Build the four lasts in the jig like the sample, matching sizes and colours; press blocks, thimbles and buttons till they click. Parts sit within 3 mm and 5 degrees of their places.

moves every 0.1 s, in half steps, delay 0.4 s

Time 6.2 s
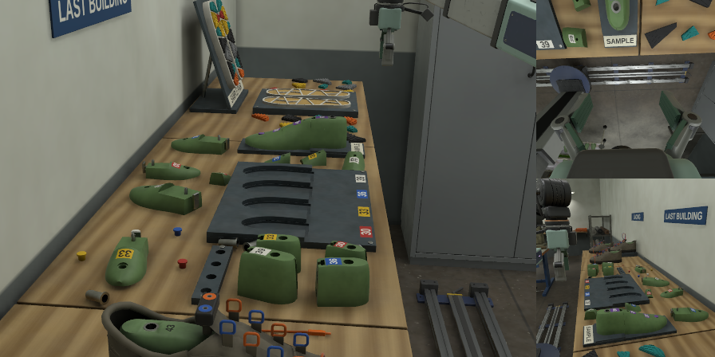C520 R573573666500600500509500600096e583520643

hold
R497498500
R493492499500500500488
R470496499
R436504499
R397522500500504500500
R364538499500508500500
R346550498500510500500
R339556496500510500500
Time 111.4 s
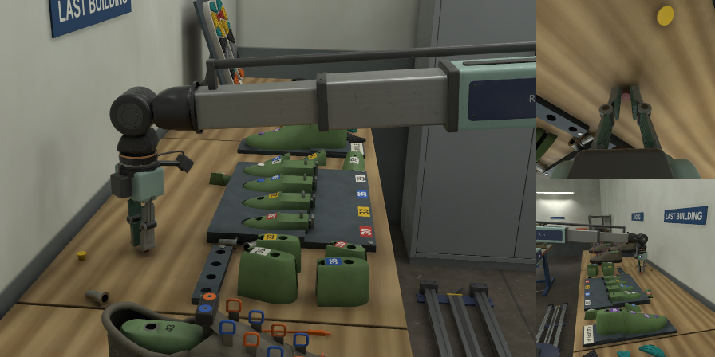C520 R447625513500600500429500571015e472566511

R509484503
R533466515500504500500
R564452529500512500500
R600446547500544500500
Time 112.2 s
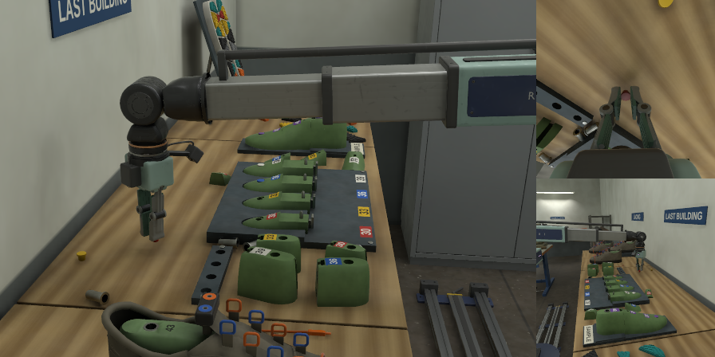C520 R453620516500600500432500573014e476563513

R634480560499592499500
R612494551501568499500
R591508541501540499500
R560518527
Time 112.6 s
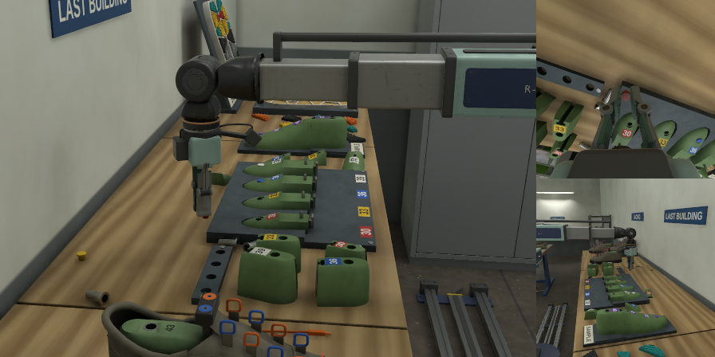C520 R475613526500600500473500596014e497556521

R533522515
R513518507
hold
hold
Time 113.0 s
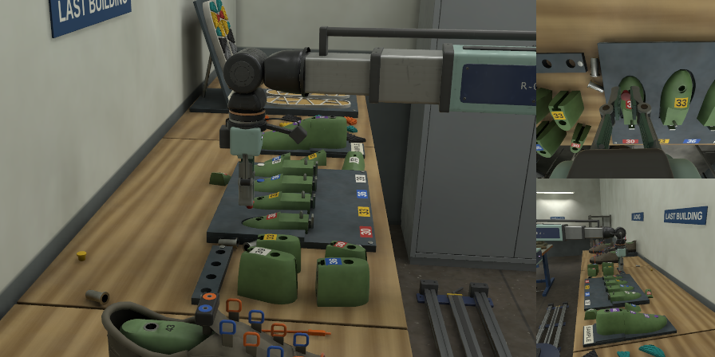C520 R493612534500600500508500600014e516554527

hold
hold
R500492500
R500484500500500497500
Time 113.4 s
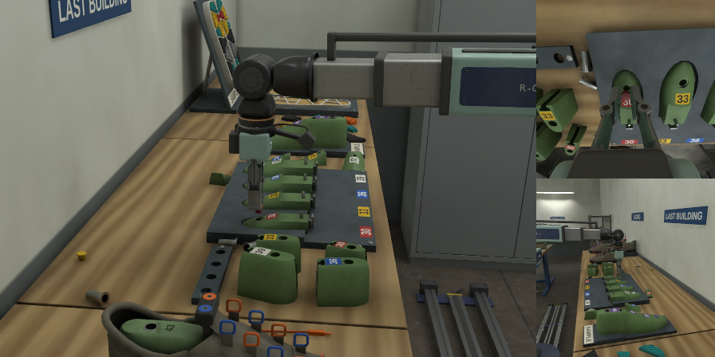C520 R495615535500600500509500600014e519556529

R497486500500500480500
R496494501498500465500
R493508502498500465500
R496518501
hold
R501510501
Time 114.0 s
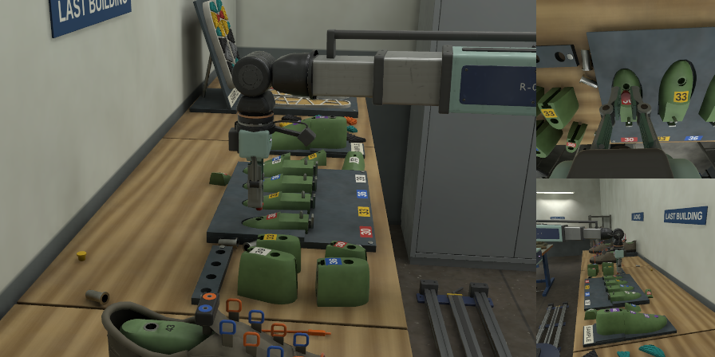C520 R496613535502600500509500600014e518555529

R500504500
hold
hold
R500492500
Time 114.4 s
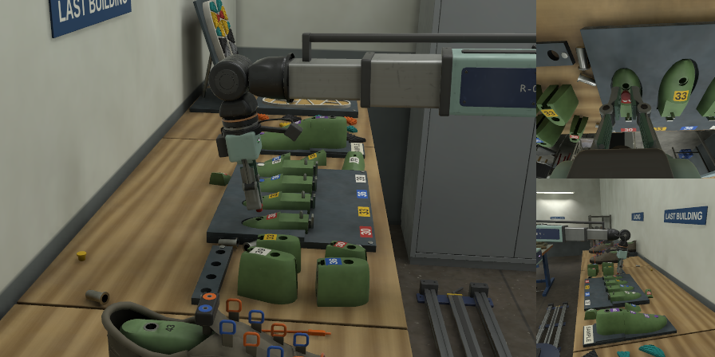C520 R495615535517598499509499600014e509557530

R499486501500500497500
R497486500498500484500
R496494501498500473500
R494508500498500473500
R496516501
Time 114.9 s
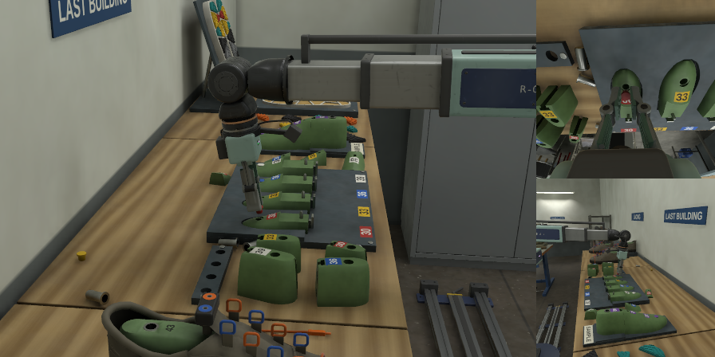C520 R495615535518598499509499600014e509558530

R499514501
hold
R500504500
hold
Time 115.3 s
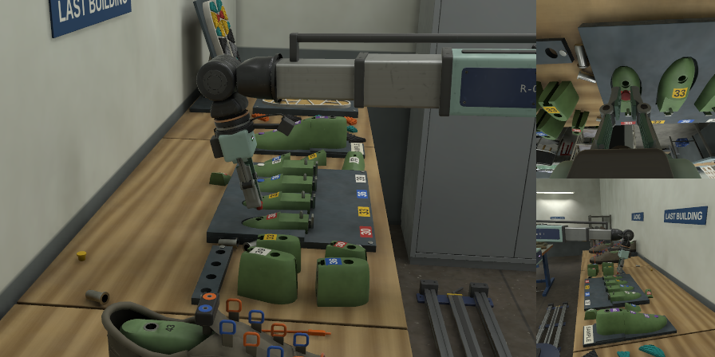C520 R494614535528596498509499600014e503558531

hold
hold
R501510499
R501520499
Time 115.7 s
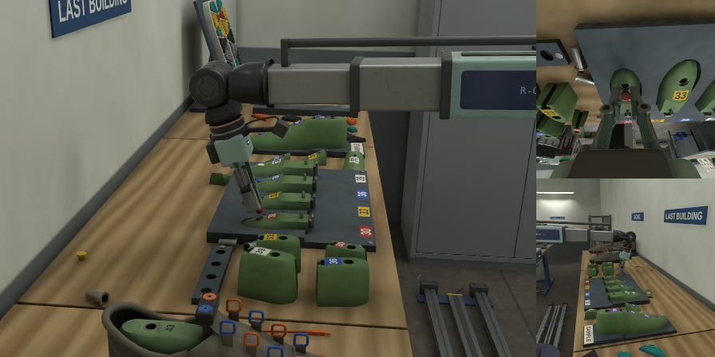C520 R494616535531595498509499600014e501560531

R501528499
R500528500
R500520500500498500500
hold
hold
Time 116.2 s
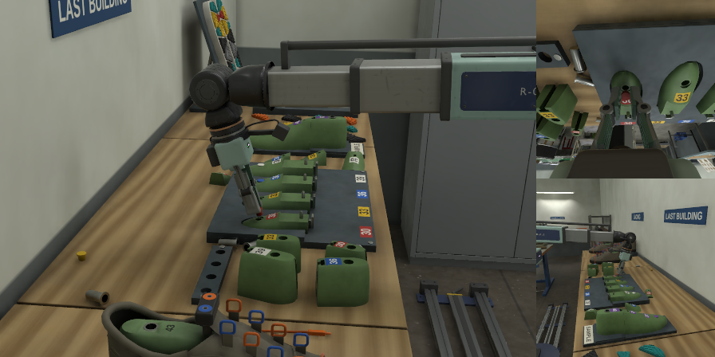C520 R494617535531595498509499600014e501561531

R500508500500500500500
hold
R500508500
hold
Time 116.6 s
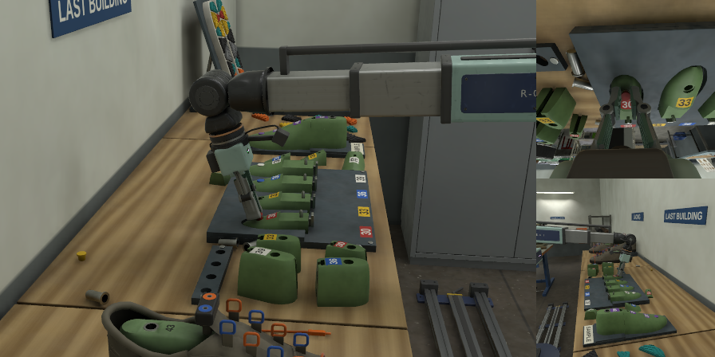C520 R494619535531595498508499600014e500563531

R500500500
R500490500
R500476500
R501466501
R501476501
R499496501
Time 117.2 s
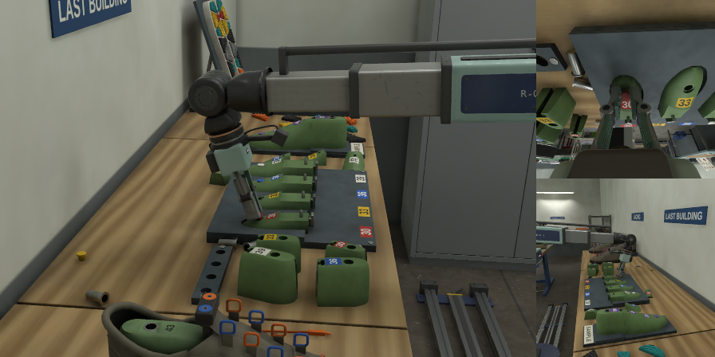C520 R494619535532595498508499600014e500563531

R499508501501500499500
hold
R500504500
hold
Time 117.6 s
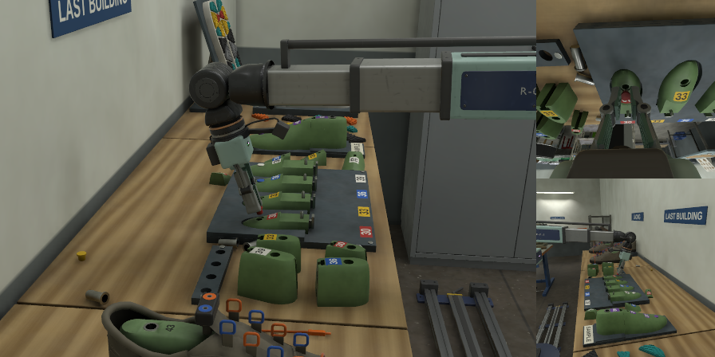C520 R494616535531595498508499600014e501560531

hold
R497492500
R489486500
R458482501504496496500
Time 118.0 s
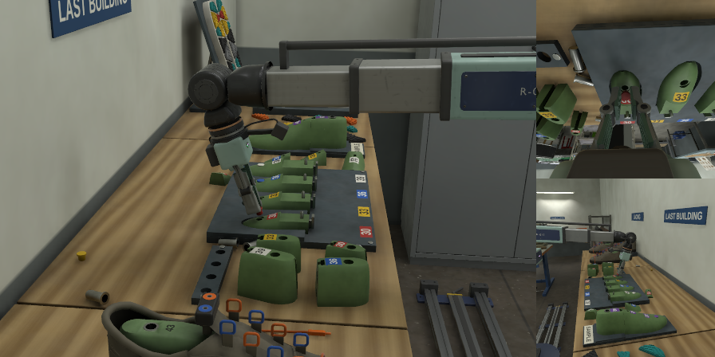C520 R494617536532595499508498600014e500561531

R418484501511490491500
R377496503521480484500
R352512506528474480500
R350524505529474481500
R364536505527476484500
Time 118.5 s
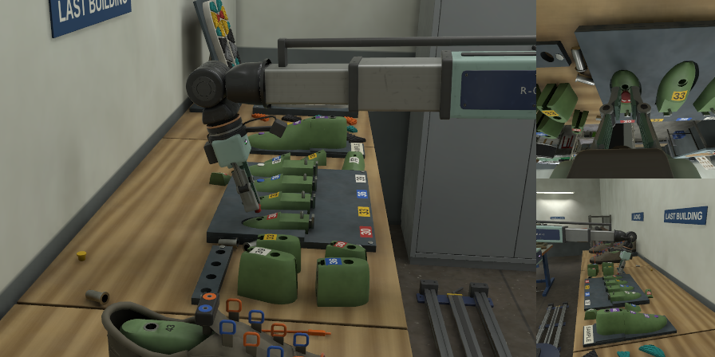C520 R492615536532595499508498600014e498560531

R402546503518484490500
R436554502
R469550500504496499500
R486538500
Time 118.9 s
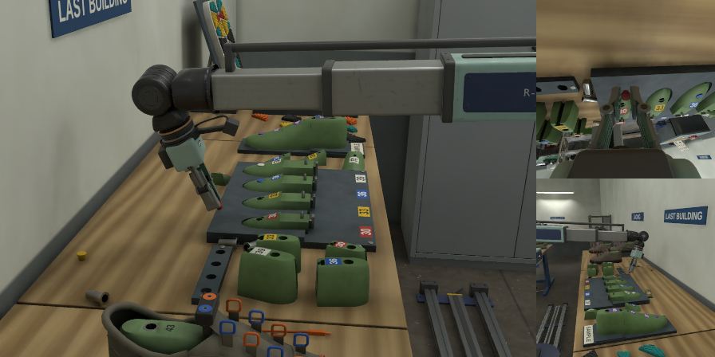C520 R472616536540590515496486599014e474562524

R494522500
R497510500500500500516
R500504500
hold
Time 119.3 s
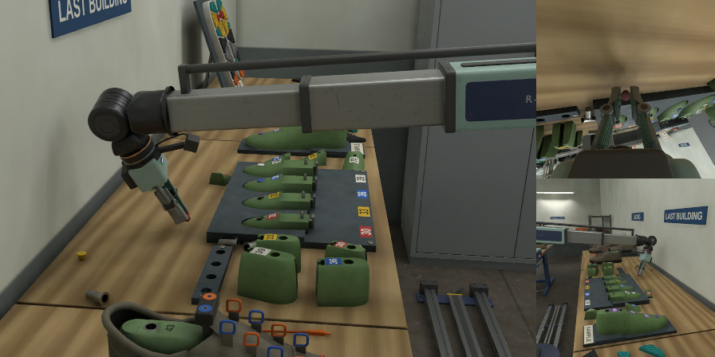C520 R459623537543587525488478597014e459571520

R503500500
hold
hold
hold
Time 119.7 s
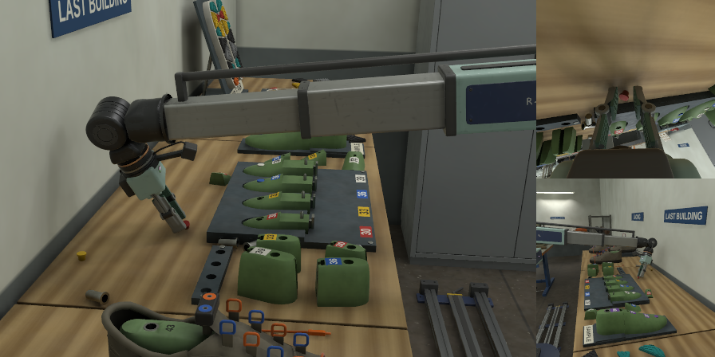C520 R459626537543587525488478597030e459573520

hold
R500502500
R500500500
R500494500
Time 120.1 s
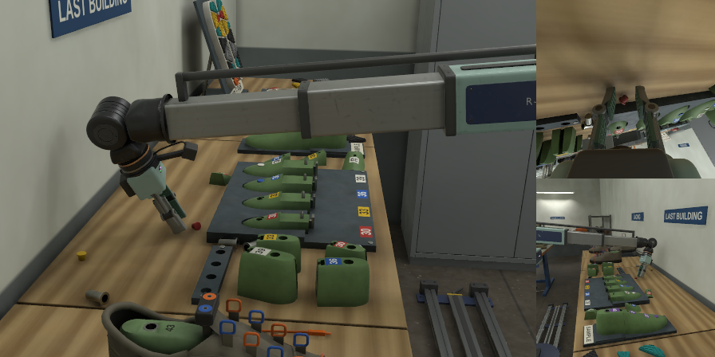C520 R459626537543587525488478597030e459573520

R500484500499500504504
R504468501489500520500
R506452503475498543500
R510448504463498564500
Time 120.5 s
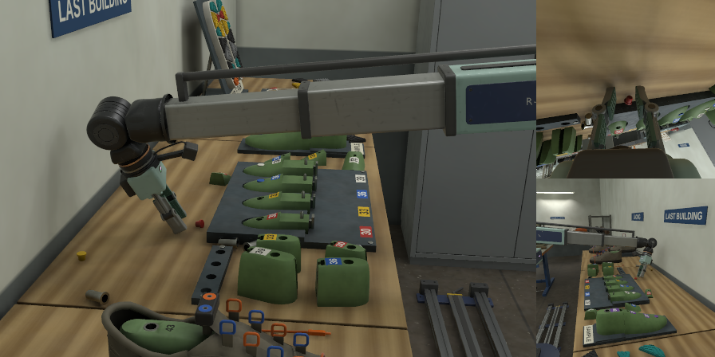C520 R459626537543587525488478597030e459573520

R510454504456498577500
R507474504464498563500
R504496501
R500506500
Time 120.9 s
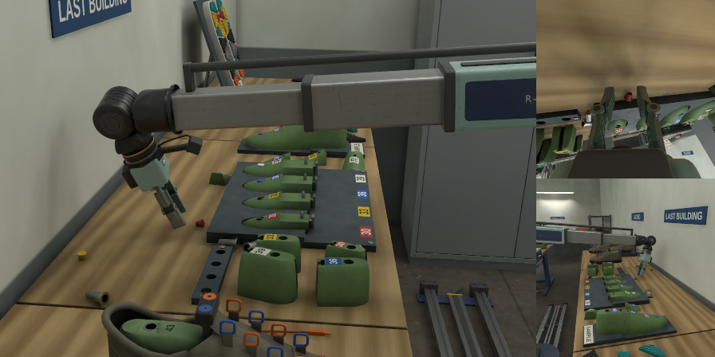C520 R459622537535591521489482598034e464568522

hold
hold
hold
hold
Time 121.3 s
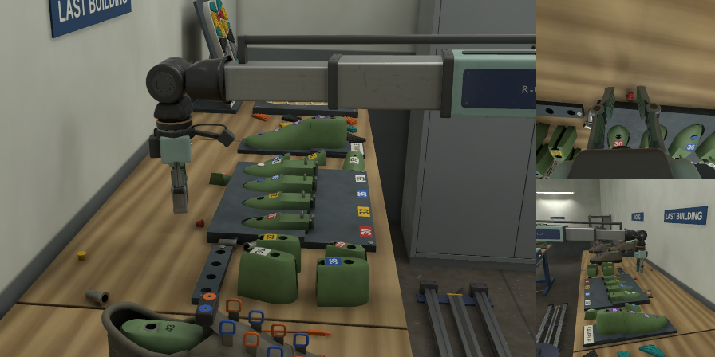C520 R461617538502600502491498600034e484559531

R501492501
R507484504
R528482514
R547490523497500500500
R546504522
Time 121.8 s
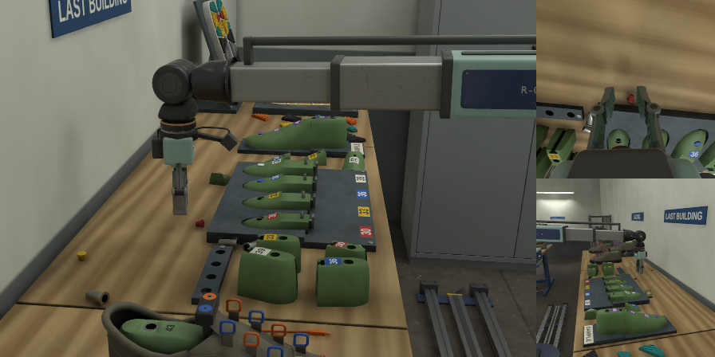C520 R461618538500600501491499600034e485559532

R531514514
R514516505
hold
hold
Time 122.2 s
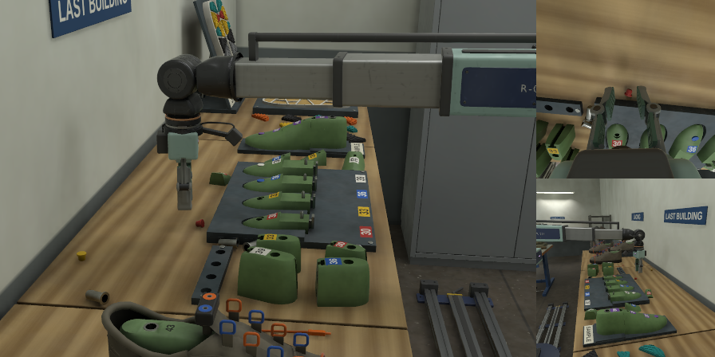C520 R464616539500600501492499600034e488558533

hold
hold
R500492500
R503482500501504504496
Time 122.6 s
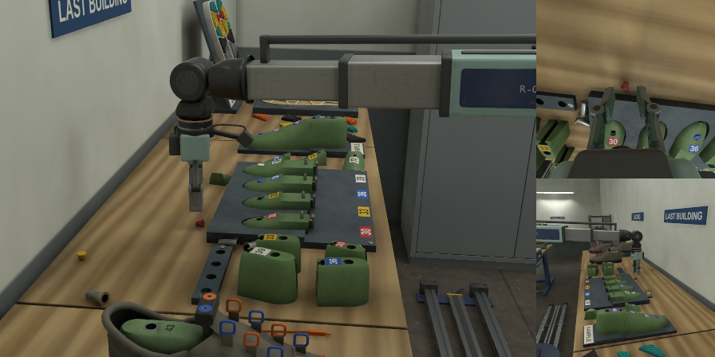C520 R468617541500600500491500600034e492559535

R504476499500522523500
R510476498502542544500
R513486498505556561500
R514498500509560565500
R510510498508546549500
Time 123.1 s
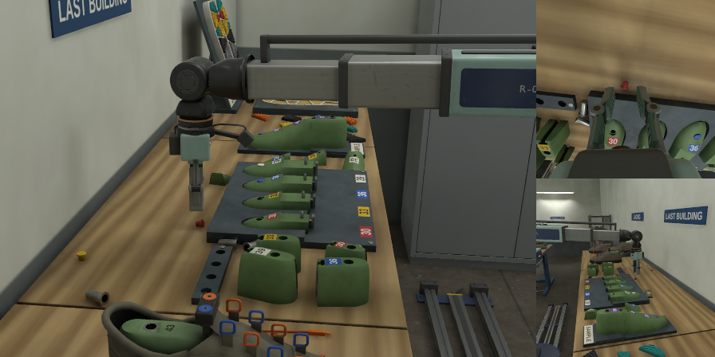C520 R468617541499600500492500600034e492559535

R506516500505528530500
R503516500
hold
hold
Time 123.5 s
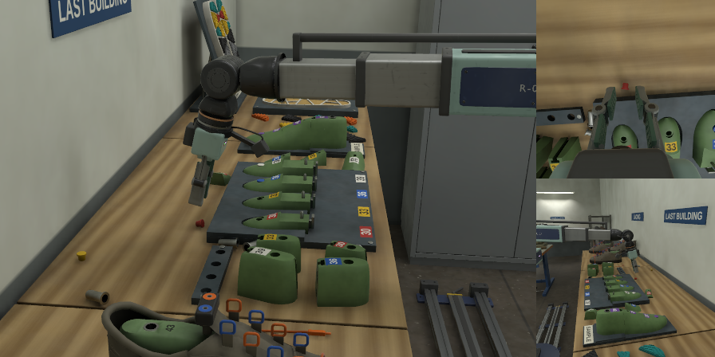C520 R469614541474596506517498599030e508558532

hold
hold
R500502500500504500493
R499506499500510500500
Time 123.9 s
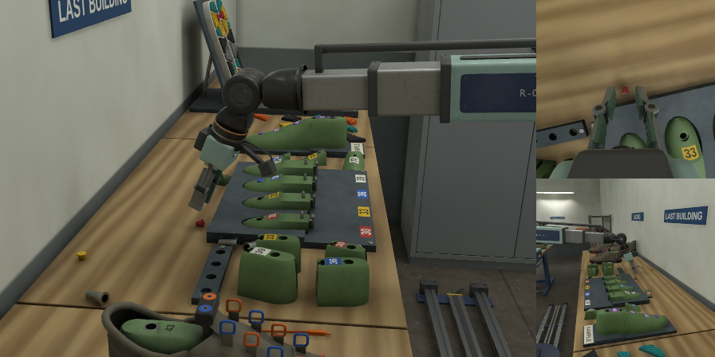C520 R470617541463592512529499596030e515562528

R499514499500516500500
R499526499500520500500
R499538499500516500500
R499548499
R499544501
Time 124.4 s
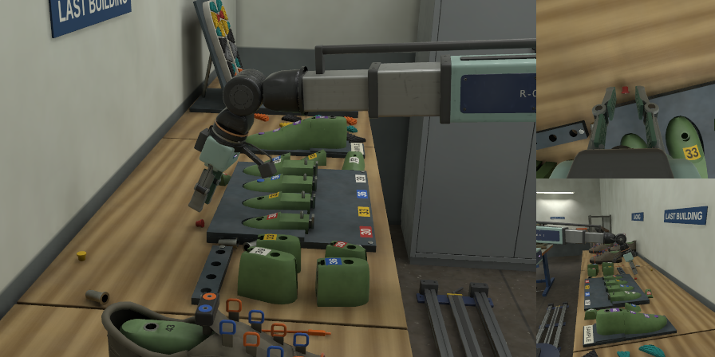C520 R470617541463592512531499595028e515562528

R499532501500502500500
R500520500
R500510500500500500477
R501504499
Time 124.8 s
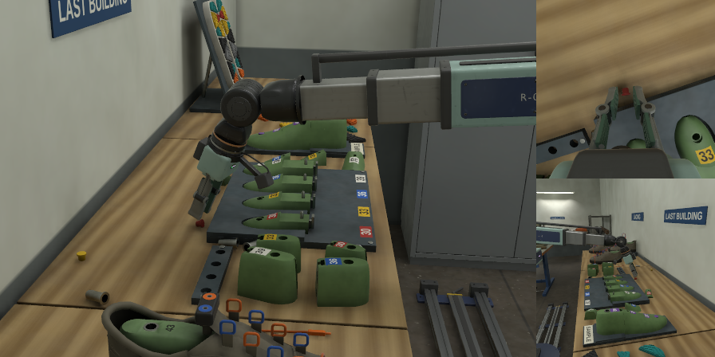C520 R470621541464592515539499592023e514567526

hold
hold
hold
hold
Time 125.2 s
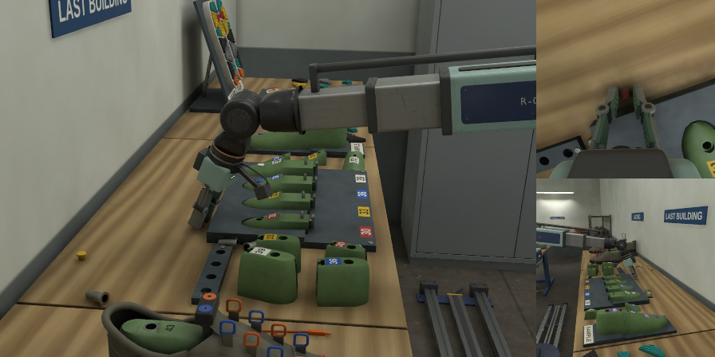C520 R470626541465592516540499592023e514570526

hold
R500492500
R500484500499500499500
R496466499497494494500
R490454499494484483500
R490460499491460461500
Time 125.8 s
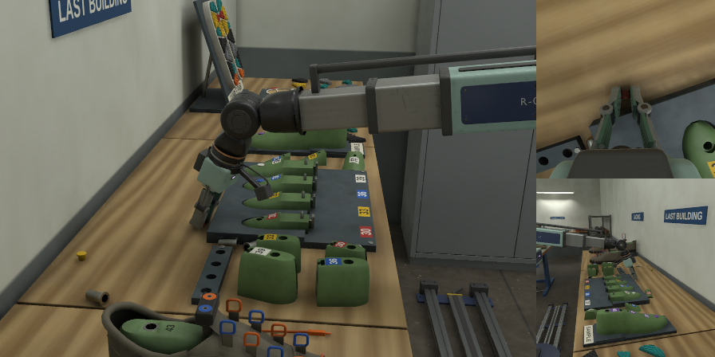C520 R470626541465592516540499592014e514570526

R490472499486436437500
R493484499489418417500
R492488500495408408500
R493492502507404404500
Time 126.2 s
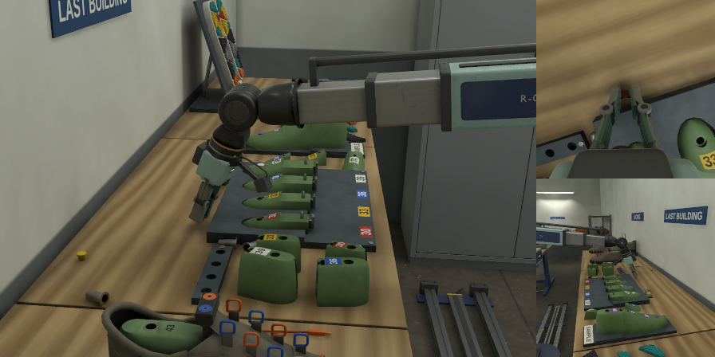C520 R469622540467593514537500593014e513566527

R490494504519404404500
R490498504533404406500
R489498506544406412500
R489500506554410421500
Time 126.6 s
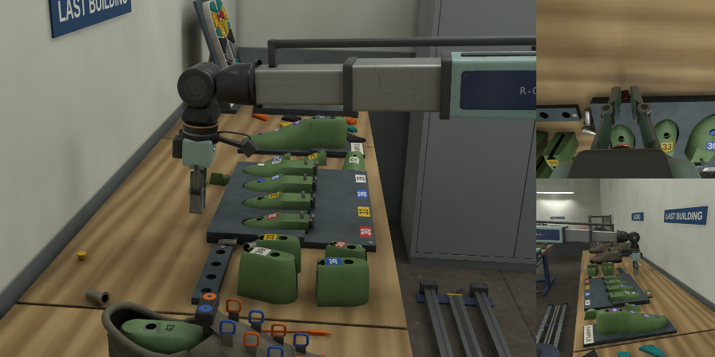C520 R468619540501600503499497600014e492560533

R489502506556416434500
R487522504545438454500
R484540502528462474500
R487544502
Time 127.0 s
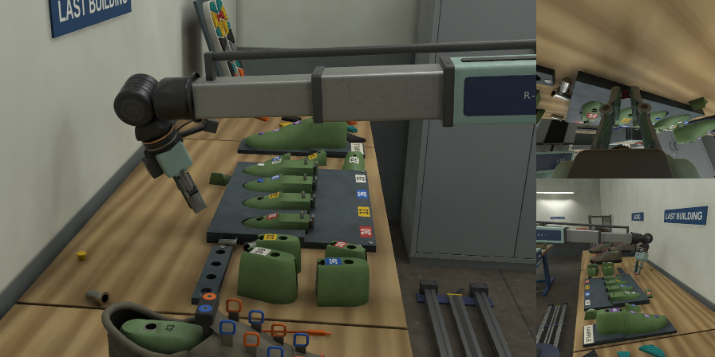C520 R467618541542587527448498586014e468567522

R493538502
R497522500501498499500
hold
hold
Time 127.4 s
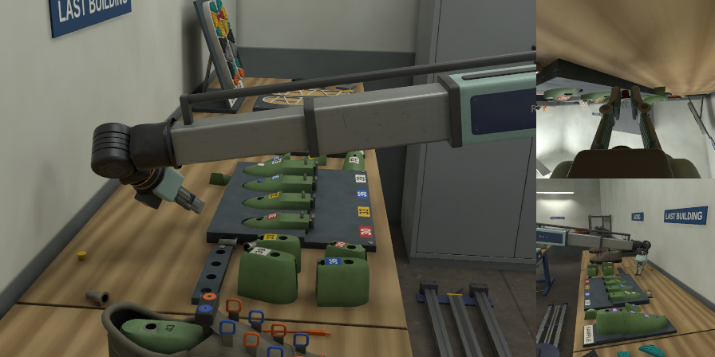C520 R465620542547564561421499562014e463581505

hold
hold
R500502500
R500504500
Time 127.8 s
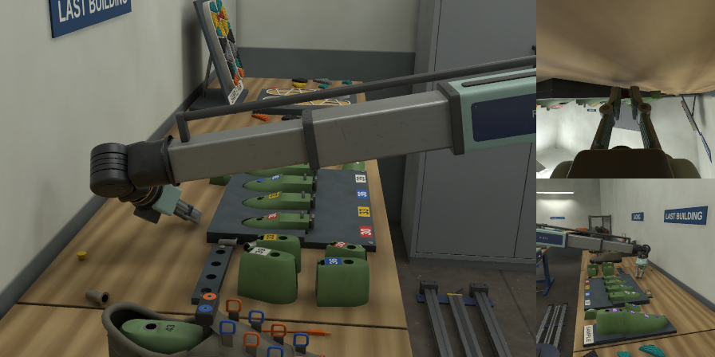C520 R464625542546560565418500558014e462587504

R500506500
R499508499500500500515
R500506500
hold
R501502501
hold
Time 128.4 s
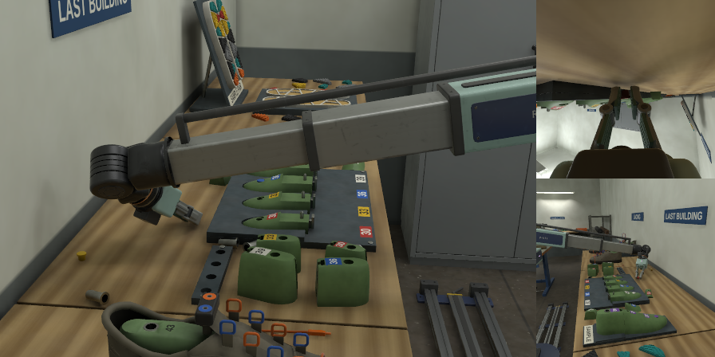C520 R464626542546560565418500558014e462587504

hold
hold
hold
R501492501
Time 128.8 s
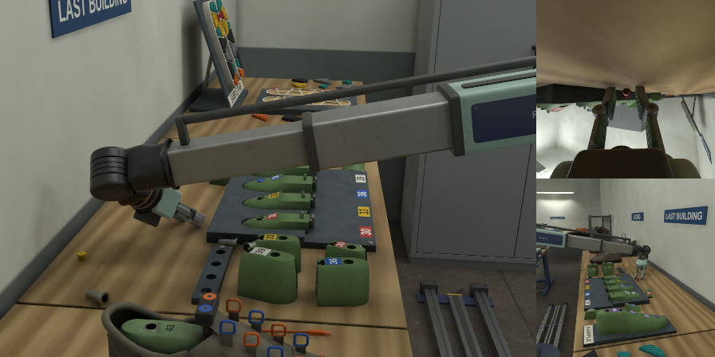C520 R464627542546560565418500558029e462588504

R503482503499500501493
R506462508487498510500
R510448515469498520500
R514450522438494540500
R514458525409492559500
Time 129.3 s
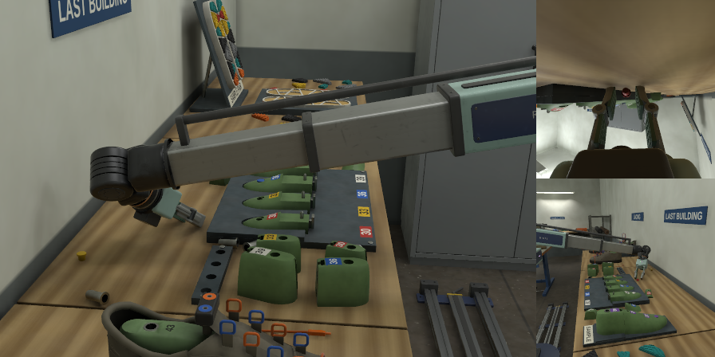C520 R464627542546560565418500558030e462588504

R516468524388490572500
R514472522381490577500
R513476521389490571500
R512482520407492561500
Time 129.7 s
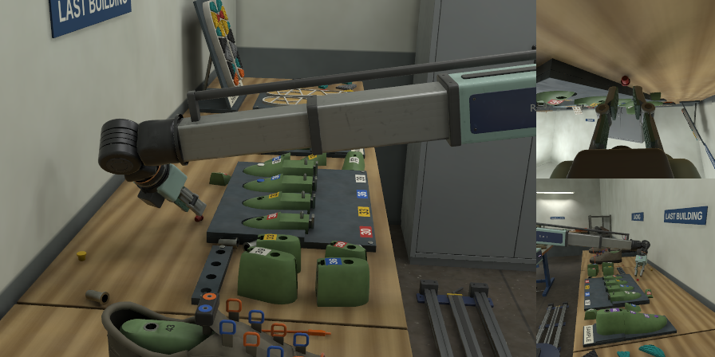C520 R465621544540572557418500557023e467576510

R509494517438496540500
R506506511465498522500
R502510507
R500508503
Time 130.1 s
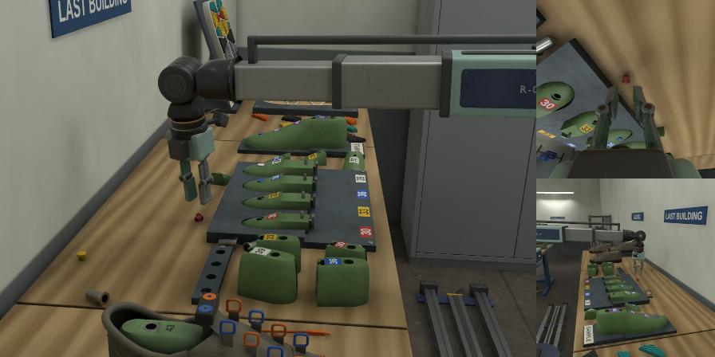C520 R468617548504600504415502552022e489559539

R500504503499500501500
hold
R500502500
hold
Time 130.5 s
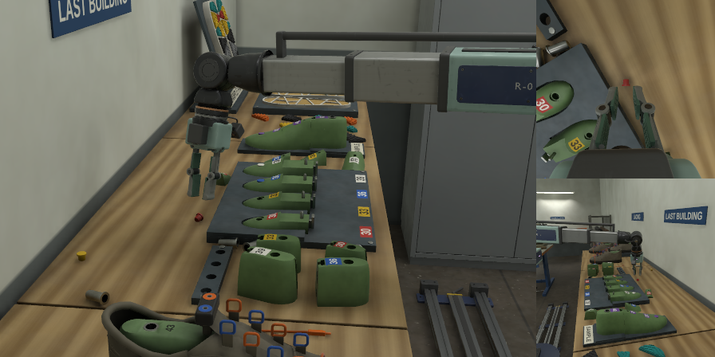C520 R469616550487597477413500550022e500560554

hold
R500508497
R499518496
R499538496
R496552496
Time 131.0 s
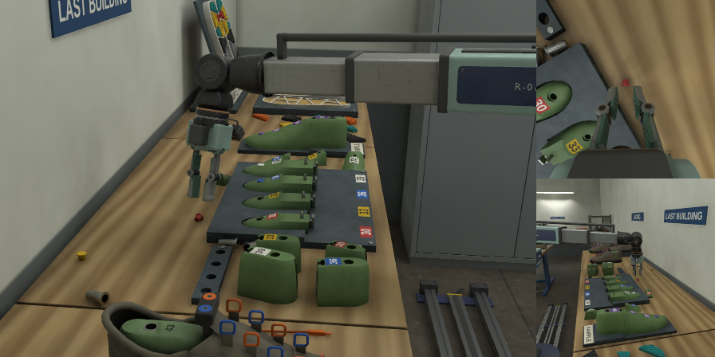C520 R469617550487596477413500550022e500561554

R497550497
R499540499
hold
R500512500499502501477
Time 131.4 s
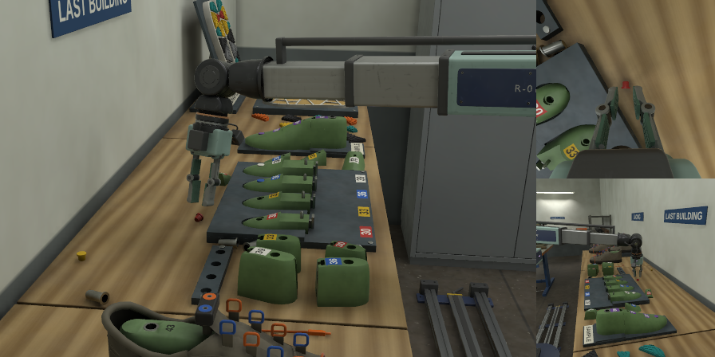C520 R469620550487596477413500550022e500563554

hold
R501502501
R501500501
hold
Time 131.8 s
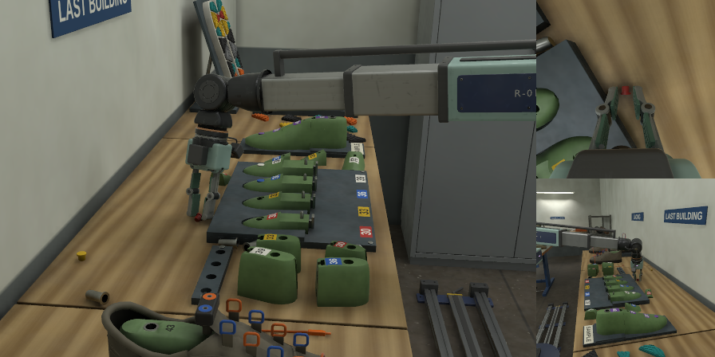C520 R469626549487596477413500550022e499569554

hold
hold
hold
R500494500
